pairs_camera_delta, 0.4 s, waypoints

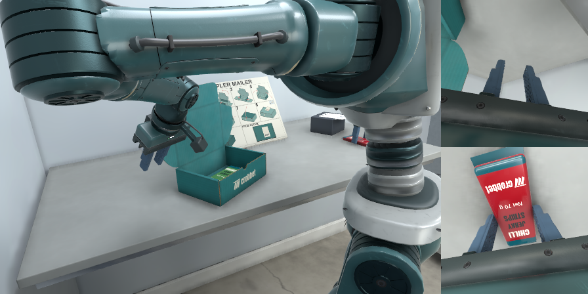R 571 -34 1210, 0 89 45, -90 20 -40, 55. L -159 34 686, -39 67 64, -64 30 -71, 30. Base. Camera 421, -7 -94 -33

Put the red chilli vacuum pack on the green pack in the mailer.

R: position x=-52 y=-43 z=-41 rotation rx=-5.2 ry=-8.7 rz=+0.4 grip=-5 | L: position x=+0 y=+0 z=+0 rotation rx=-0.2 ry=-0.1 rz=-0.1 | base forward=+0 left=+0 turn_left=+0.0
